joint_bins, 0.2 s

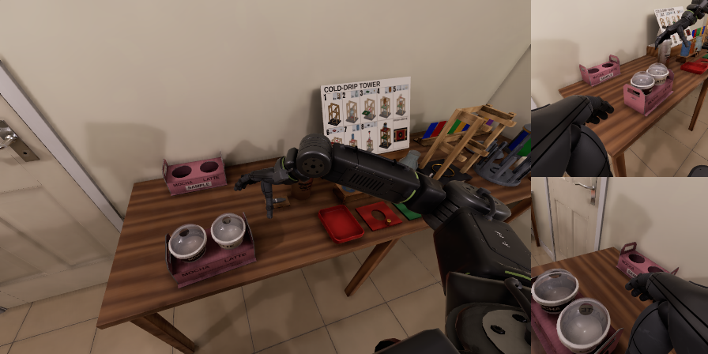R joints 59 56 -57 121 76 -60 44, 463 -97 211, -20 41 -89, 91 42 -1, 81, tips 13 -23 96, 18 101 97, 3 102 98, -10 102 94, -23 96 80. L joints 78 125 -87 122 141 -63 -30, 255 381 233, -22 -53 -82, -92 39 0, 81, tips 13 22 96, 18 -101 97, 4 -101 98, -10 -102 95, -23 -98 78. Torso joints 686. Base. Head -18 42. Camera 131 -25 603, 71 -23 -67, -31 -95 0

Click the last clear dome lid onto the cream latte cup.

111 160 144 124 176 146 95 255 128 128 128 128 128 128 128 128 128 128 128 128 128 128 128 128 128 128 128 128 128 128 255 128 128 128 128 128 128 128 128 128 128 128 128 128 128 128 128 128 128 128 128 128
